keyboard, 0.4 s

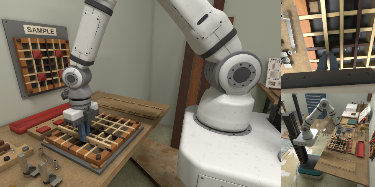R -198 318 456, 0 100 0, 47 0 89, 7. Base. Camera 361, 0 31 95, 100 -1 0

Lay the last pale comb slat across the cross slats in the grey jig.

> f10 x7
